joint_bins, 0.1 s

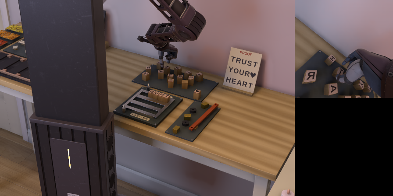R joints 22 40 -66 90 -2 -60 89, 432 -196 874, 0 0 -100, 94 -34 0, 20, tips 13 17 104, 13 62 105, 5 36 63, -8 34 55, -18 33 50. Torso joints 899. Base. Camera -1359 -616 1858, 81 23 -53, 27 -96 -1

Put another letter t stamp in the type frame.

127 126 128 123 126 132 129 44 128 130 128 128 126 128 128 128 128 128 128 128 128 128 128 128 128 128 128
